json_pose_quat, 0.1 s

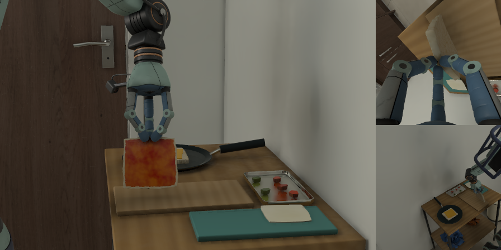R 327 4 148, -6 -41 -91, 92 34 -21, 5, tips 0 -11 146, 9 5 146, -9 5 145. Base. Camera 143 -1168 457, 21 95 -24, 98 -22 0
{"arm": {"position": [0.327, 0.004, 0.148], "rotation": [0.091, 0.544, 0.812, -0.190], "gripper": 0.005, "thumb": [0.000, -0.011, 0.146], "index": [0.009, 0.005, 0.146], "middle": [-0.009, 0.005, 0.145]}, "base": [0.000, 0.000, 0.000]}

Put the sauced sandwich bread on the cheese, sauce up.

{"arm": {"position": [0.327, 0.005, 0.148], "gripper": 0.000, "thumb": [0.000, -0.010, 0.145], "index": [0.006, 0.003, 0.144], "middle": [-0.007, 0.004, 0.144]}}
